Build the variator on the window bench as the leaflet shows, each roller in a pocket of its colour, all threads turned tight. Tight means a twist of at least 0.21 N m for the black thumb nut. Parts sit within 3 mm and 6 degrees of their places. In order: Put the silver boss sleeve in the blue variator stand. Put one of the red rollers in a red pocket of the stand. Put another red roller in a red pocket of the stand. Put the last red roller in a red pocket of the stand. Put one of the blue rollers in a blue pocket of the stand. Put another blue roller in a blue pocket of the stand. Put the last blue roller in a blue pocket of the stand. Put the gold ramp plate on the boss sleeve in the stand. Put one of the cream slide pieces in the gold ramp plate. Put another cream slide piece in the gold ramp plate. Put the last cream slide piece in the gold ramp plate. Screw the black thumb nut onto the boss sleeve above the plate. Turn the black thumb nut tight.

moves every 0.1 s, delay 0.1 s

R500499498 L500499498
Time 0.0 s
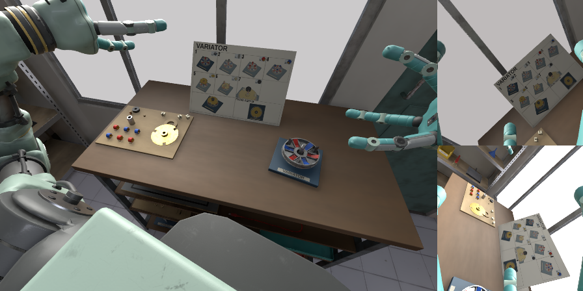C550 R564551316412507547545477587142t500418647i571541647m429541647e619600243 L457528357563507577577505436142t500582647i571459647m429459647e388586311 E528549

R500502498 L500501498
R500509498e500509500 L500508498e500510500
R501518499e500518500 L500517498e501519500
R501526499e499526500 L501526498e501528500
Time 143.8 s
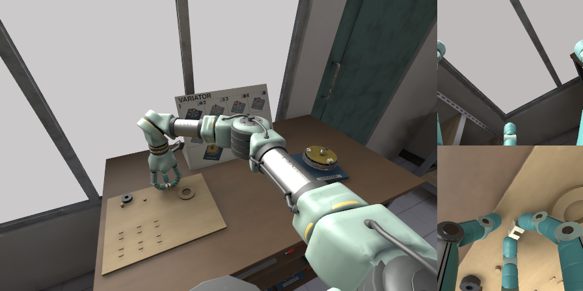C536 R454629368500600500542500409022t500481648i516509646m484509646e520564345 L369533259468507595595505531142t500582647i571459647m429459647e372591174 E470536

Ri495497498m505498498
Ri494498498
Ri494499498
Ri495500498
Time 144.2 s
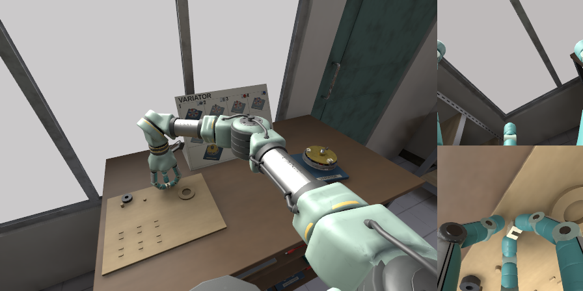C536 R454629368500600500542500409017t500484647i515507646m485508646e520564345 L369533259468507595595505531142t500582647i571459647m429459647e372591174 E470536

hold
Rm505499498
hold
hold
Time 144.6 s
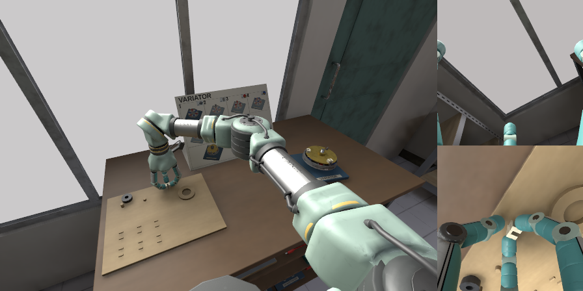C536 R454629368500600500542500409016t500484646i514507646m485507646e520564345 L369533259468507595595505531142t500582647i571459647m429459647e372591174 E470536

R502487499
R503474499500499501500
R511460502503496502500
R523455504506493502500
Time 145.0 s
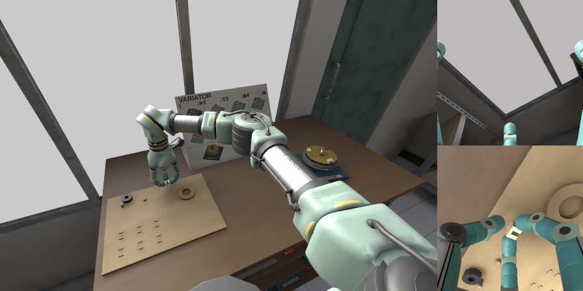C536 R454624368500600500543500410016t500484646i514507646m485507646e521562345 L369533259468507595595505531142t500582647i571459647m429459647e372591174 E470536

R540457507510488502500
R553465509513483503500
R564475512516479503500
R570482513518477502500
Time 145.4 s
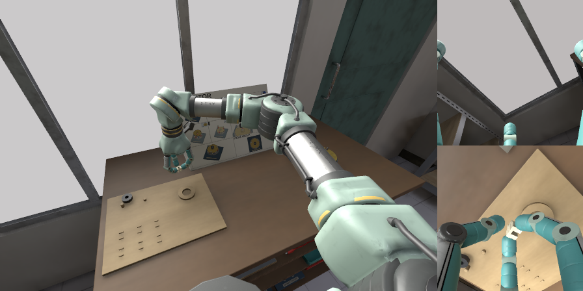C536 R468610371495599513557513419016t500484646i514507646m485507646e536552349 L369533259468507595595505531142t500582647i571459647m429459647e372591175 E470536

R572487513517477499500
R573489513516477497500
R572491514514477494500
R573491515512477492500
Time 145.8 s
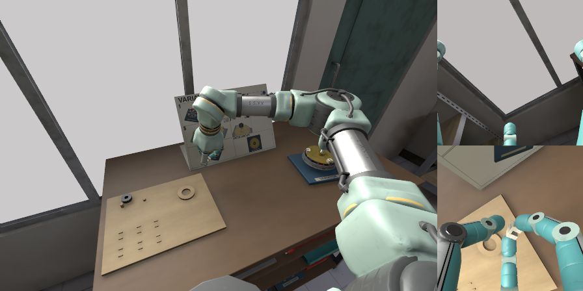C536 R493605377490594532577528443016t500484646i514507646m485507646e565549347 L369533259468507595595505531142t500582647i571459647m429459647e372591175 E470536

R573492515510478489500
R573492515508478487500
R572493515506478485500
R572493515504479484500
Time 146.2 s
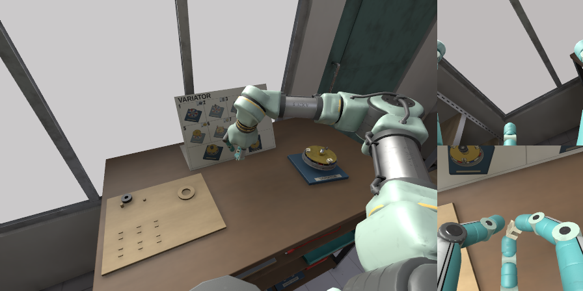C536 R516603383491591540591523467016t500484646i514507646m485507646e588548338 L369533259468507595595505531142t500582647i571459647m429459647e372591175 E470536

R572494515502479483500
R573494515500479484500
R573495515497478484500
R573495516495478486500
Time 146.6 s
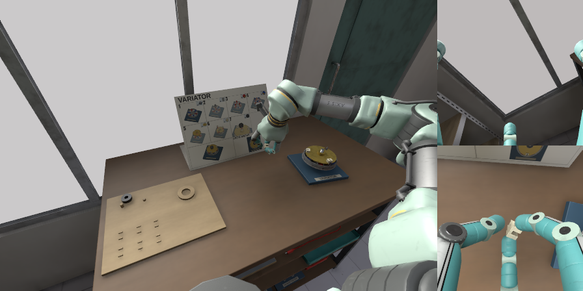C536 R542601389498591541600505493016t500484646i514507646m485507646e603548328 L369533259468507595595505531142t500582647i571459647m429459647e372591175 E470536

R572496516493477487500
R572496516491477489500
R572497516487476491500
R571498516485476493500
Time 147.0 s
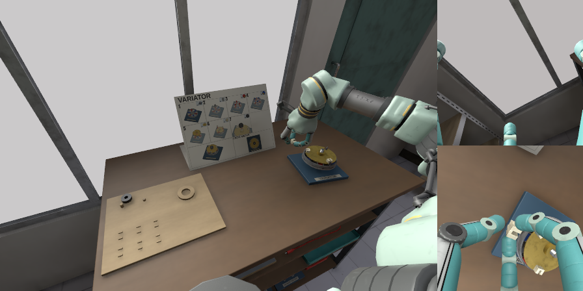C536 R571600395502595532596489525016t500484646i514507646m485507646e611550320 L369533259468507595595505531142t500582647i571459647m429459647e371591175 E470536

R566499515484477495500
R561501514484479497500e479486519
R552504512486482498500
R543506510489485499500
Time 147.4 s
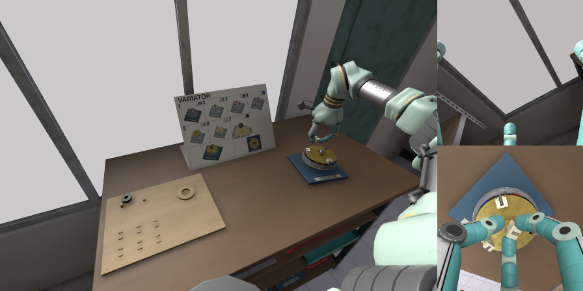C536 R595601401501599513585493552016t500484646i514507646m485507646e609548323 L369533259468507595595505531142t500582647i571459647m429459647e371591175 E470536

R535509507491488499500
R528512505493490500500
R519517503495493500500
R511516501498496500500
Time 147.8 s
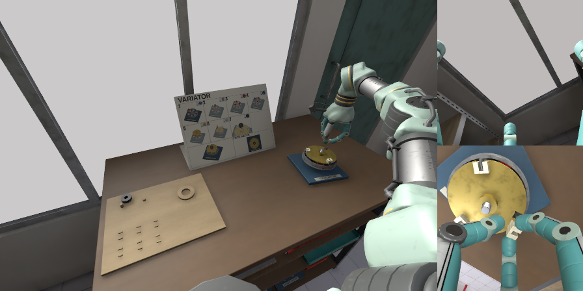C536 R606604403500600502577499564016t500484646i514507646m485507646e598546332 L369533259468507595595505531142t500582647i571459647m429459647e371591175 E470536

R505510500e490502506
Re496499502
hold
hold
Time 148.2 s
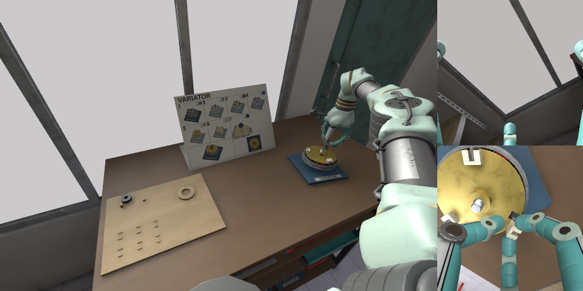C536 R609609404500600500575500567016t500484646i514507646m485507646e593548335 L369533259468507595595505531142t500582647i571459647m429459647e371591174 E470536

hold
R499501499499502498500
R499504500499503497500
R498505500
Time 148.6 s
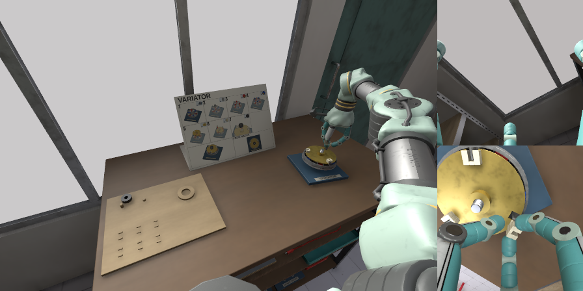C536 R609609404501600500575500566016t500484646i514507646m485507646e593548335 L369533259468507595595505531142t500582647i571459647m429459647e371591175 E470536

R499505500
R499505499
R500505498
R499506498
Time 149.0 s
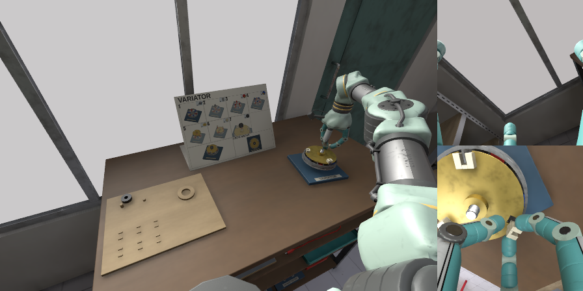C536 R609612404502600499576499564016t500484646i514507645m485507646e592549336 L369533259468507595595505531142t500582647i571459647m429459647e371591174 E470536

R500506498
R500504498
hold
hold
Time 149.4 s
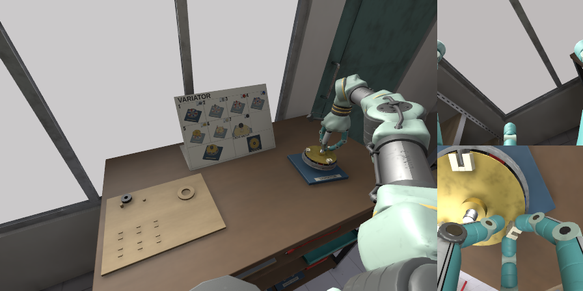C536 R609614404502600499576499564016t500484646i514507645m485507646e592551336 L369533259468507595595505531142t500582647i571459647m429459647e371591174 E470536

hold
Rt500500501
hold
R498498497
Rt500499501
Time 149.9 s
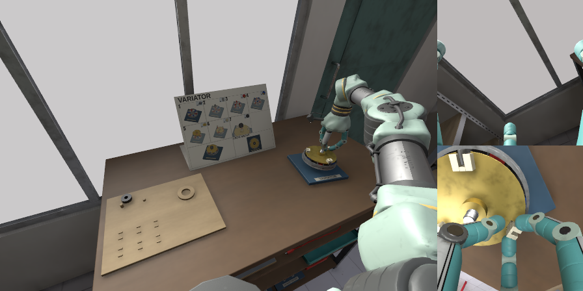C536 R609614404502600499576499564016t500485647i514507645m485507646e592551336 L369533259468507595595505531142t500582647i571459647m429459647e371591175 E470536

hold
hold
Rt500499500i496500499m504499499
Rt500500499i499500500m501500500
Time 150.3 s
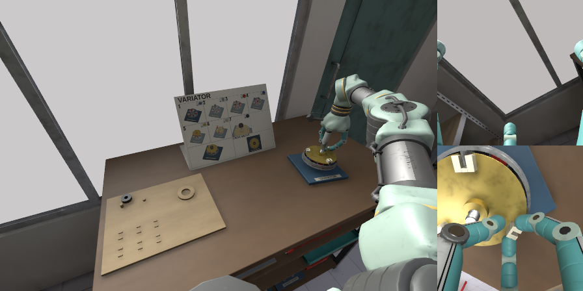C536 R608614404502600499576499564016t500485647i514507645m485507646e593550335 L369533259468507595595505531142t500582647i571459647m429459647e371591175 E470536

R500498498t500499500i501500500m499500500
R500495498t500498501i502501500m498501500
R500487498t500496501i503502500m497502500
R498479498t500495500i504503500m497503500
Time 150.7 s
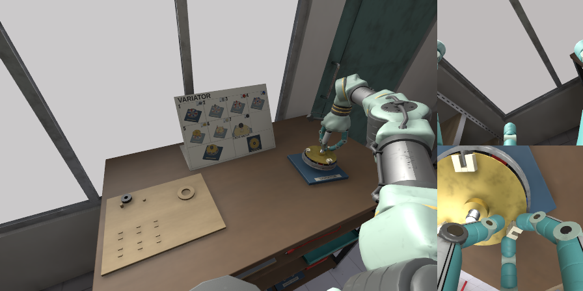C536 R608613404502600499576499564019t500484647i516508646m483507646e593550335 L369533259468507595595505531142t500582647i571459647m429459647e371591174 E470536

R490474496502500500500t500487499i510506500m491507500
R480474493504500500500t500488499i509506500
R470479489507500500500i507505501
R461484486509500500500m497502501
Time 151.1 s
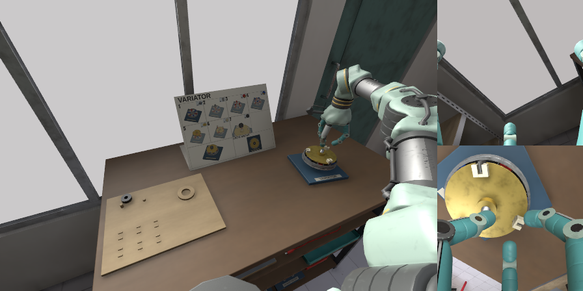C536 R604605403502600502577497564040t500471647i524513646m475514646e597546332 L369533259468507595595505531142t500582647i571459647m429459647e371591174 E470536

R455490485511500500500
R450493484511500500500
R448495484512500500500
R447497484512500501500
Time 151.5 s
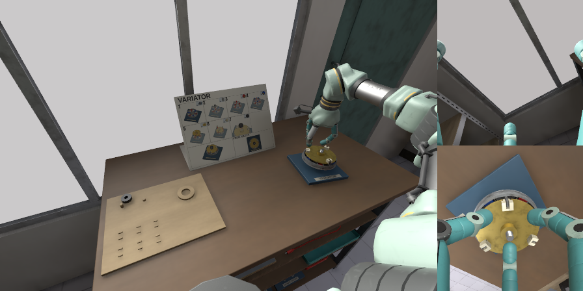C536 R588602399503599515577488563045t500470647i526515647m473515647e608546323 L369533259468507595595505531142t500582647i571459647m429459647e371591175 E470536

R447498484511500501500
R448499483510500502500
R448499483509500502500
R448500483508500502500
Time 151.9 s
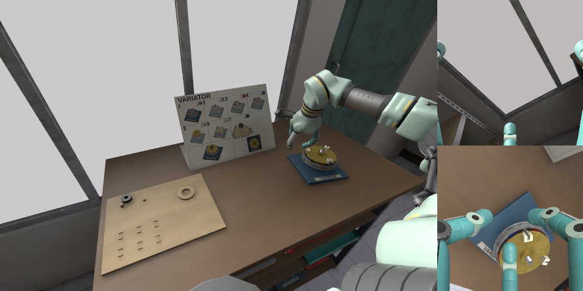C536 R571602394502596528577480561045t500470647i526515647m473515647e611548321 L369533259468507595595505531142t500582647i571459647m429459647e371591175 E470536

R447500484506500502500
R447500484505499503500e484490514
R448500484505499504500
R448500484504499504500
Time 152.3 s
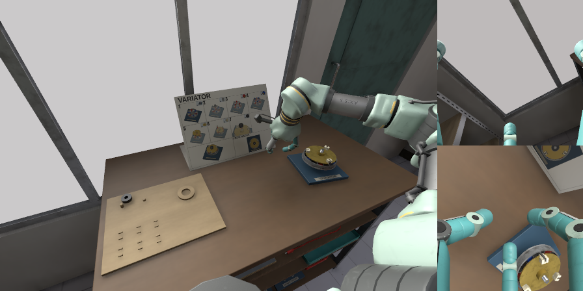C536 R550602388499593537577477559045t500470647i526515647m473515647e608547324 L369533259468507595595505531142t500582647i571459647m429459647e371591175 E470536

R449501485503500504500
R448501485502500504500
R448502485501499505500
R448501485500499505500
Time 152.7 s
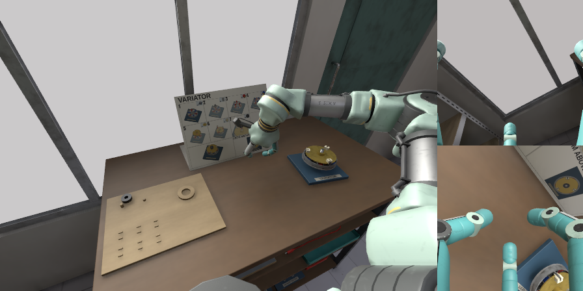C536 R531603383495591540578478559045t500470647i526515647m473515647e600543330 L369533259468507595595505531142t500582647i571459647m429459647e371591175 E470536

R449501485500499505500
R449501484499499505500
R449502484499499505500
R449502485498499505500e459495518
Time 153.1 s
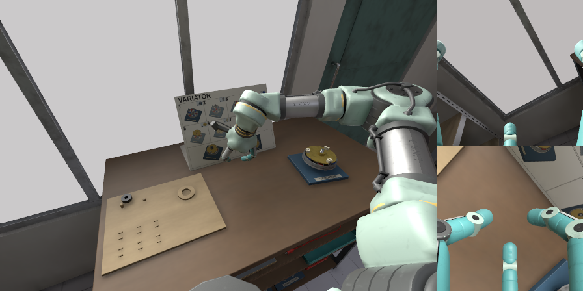C536 R514603378490591540578482560045t500470647i526515647m473515647e588542337 L369533259468507595595505531142t500582647i571459647m429459647e372591175 E470536

R449503486498499504500
R449503486497499503500
R449503485496499503500
R448502485496499502500
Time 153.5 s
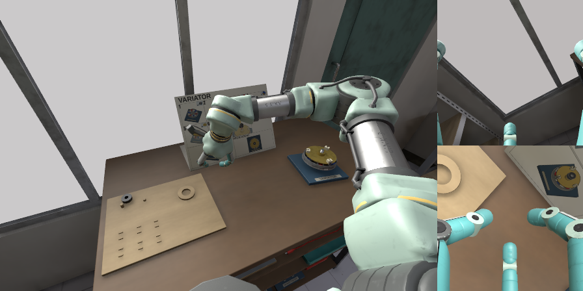C536 R493605372485592537578488561045t500470647i526515647m473515647e573540343 L369533259468507595595505531142t500582647i571459647m429459647e372591175 E470536

R449503485495499502500
R448503486495500501500
R449504486494500500500
R449503486494500499500
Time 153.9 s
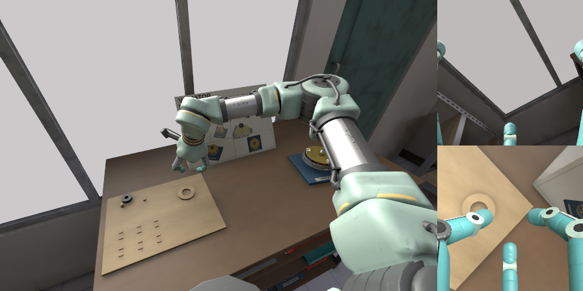C536 R477607368484593532578493562045t500470647i526515647m473515647e556541347 L369533259468507595595505531142t500582647i571459647m429459647e372591175 E470536

R449504486493500498500
R449504486492500497500
R449505486491500496500
R450505486491500495500
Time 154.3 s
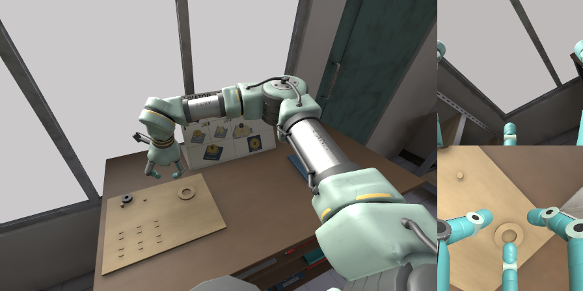C536 R455609362487597522578496562045t500470647i526515647m473515647e536542347 L369533259468507595595505531142t500582647i571459647m429459647e372591175 E470536

R453507487491500495500
R454507487491500495500
R457509488492500496500
R460512489492500496500
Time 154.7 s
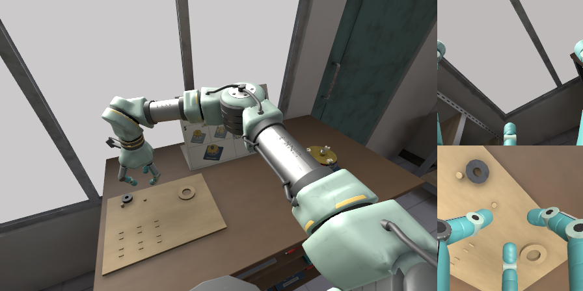C536 R438612357494599510578498562045t500470647i526515647m473515647e514544342 L369534259468507595595505531142t500582647i571459647m429459647e372591175 E470536

R465516491493500496500
R470519492494500497500
R478521494496500498500
R487522496498500499500
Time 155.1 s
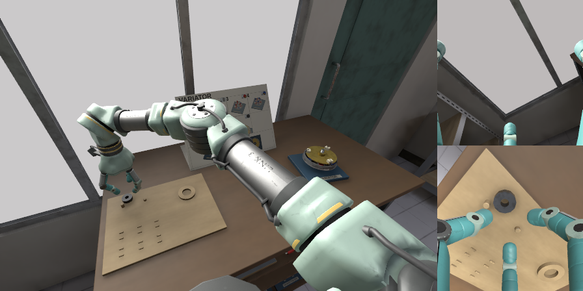C536 R425618353499600501578500562045t500470647i526515647m473515647e495549333 L370534259468507595595505531142t500582647i571459647m429459647e372591175 E470536

R495516498
R499508499
hold
R502499499500500500500
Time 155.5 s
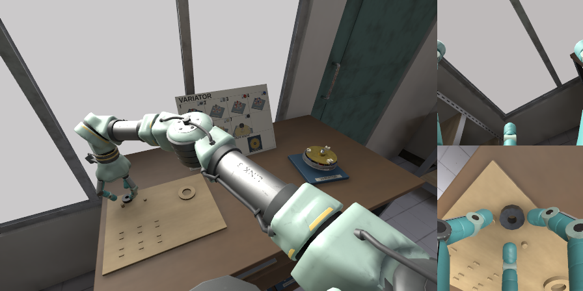C536 R422624353500600500578500563045t500470647i526515647m473515647e489555329 L370533259468507595595505531142t500582647i571459647m429459647e372591175 E470536

hold
hold
hold
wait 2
R504498500
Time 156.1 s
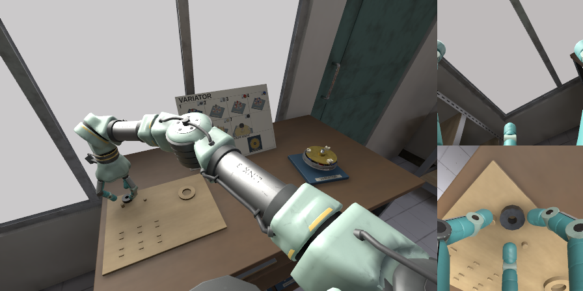C536 R422624352500600500578500563045t500470647i526515647m473515647e488555329 L370534259468507595595505531142t500582647i571459647m429459647e372591175 E470536

hold
R504498500
hold
hold
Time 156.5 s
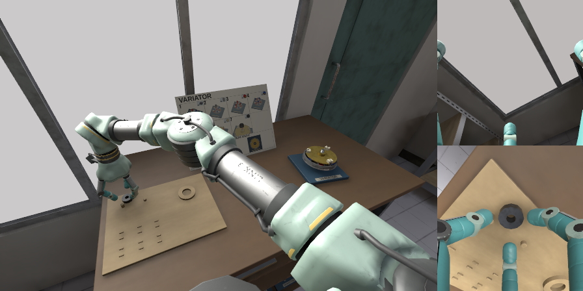C536 R423624353500600500578500563045t500470647i526515647m473515647e489555329 L370533259468507595595505531142t500582647i571459647m429459647e372591175 E470536

R502499499
R502500499
R502506499
R502512499
R503517499
R502517500
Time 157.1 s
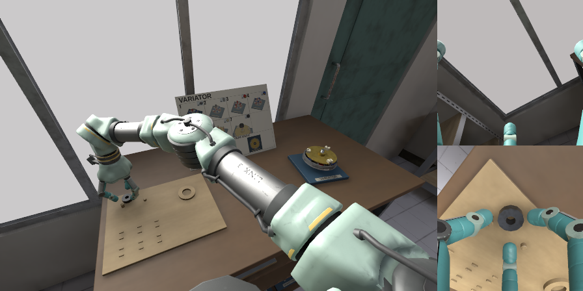C536 R423625353500600500578500563045t500470647i526515647m473515647e489556329 L370533259468507595595505531142t500582647i571459647m429459647e372591175 E470536

R502511500
hold
hold
Rt500504500i496498500m504498500
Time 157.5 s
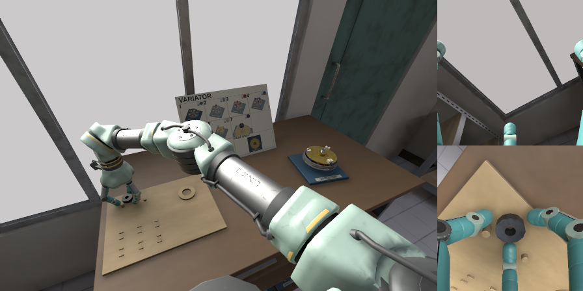C536 R423631353500600500578500563045t500470647i526515647m473515647e488559329 L370534259468507595595505531142t500582647i571459647m429459647e372591175 E470536

Rt500505500i495498500m505498500
Rt500505500i495498500m505498500
R502499499t500505500i495497500m505497500
Rt500505500i496497500m505497500
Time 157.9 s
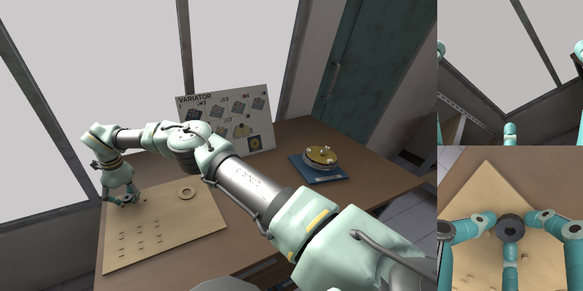C536 R423631353500600500578500563036t500474647i522513647m477513647e488559329 L370533259468507595595505531142t500582647i571459647m429459647e372591175 E470536

Rt500505500i495497500m505497500
Rt500499500i500499500m505497500
Rt500504499i495497498m505497498
Rt500509496i489493494m511494494
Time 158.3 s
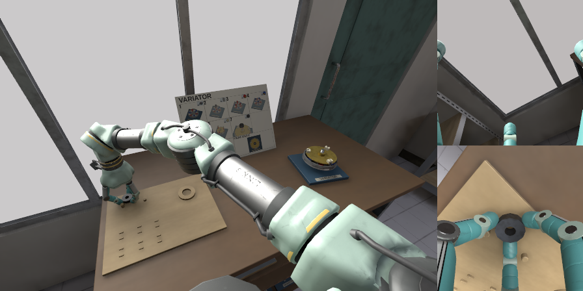C536 R423630353500600500578500563030t500477647i520512648m481511648e488559329 L370533259468507595595505531142t500582647i571459647m429459647e372591175 E470536

Rt500515494i482490491m515491491
R502497499t500514494i482490491m516491491
R502487499
R504474499
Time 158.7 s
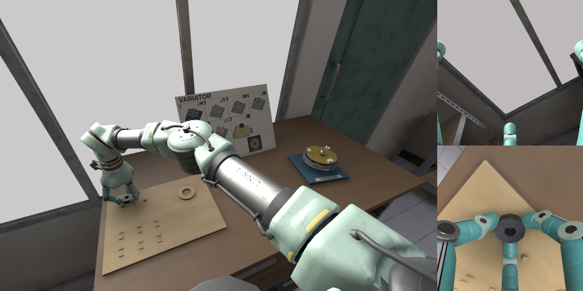C536 R423630353500600500578500563027t500478647i519511646m482510646e489559329 L370534259468507595595505531142t500582647i571459647m429459647e372591175 E470536

R511460501502500502500
R522454503504500503500m515491492
R536455507507500504500
R548462509509501505500
